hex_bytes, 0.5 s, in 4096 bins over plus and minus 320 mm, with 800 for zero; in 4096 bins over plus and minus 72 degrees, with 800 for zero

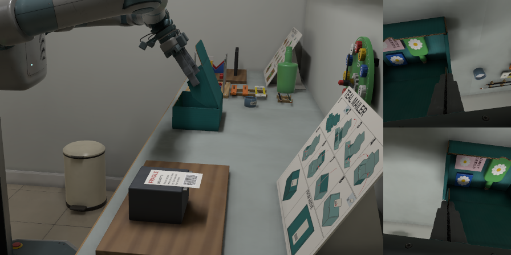R 20 323 1556, 55 83 -7, 15 -1 99, 2. L 32 335 1778, 60 80 -6, 9 0 100, 2. Base. Camera 1332, 1 30 95, 100 -3 0

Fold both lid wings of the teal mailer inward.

8BE7FD8407EC6FA801FFF8C280384D81664B806FFF800800800
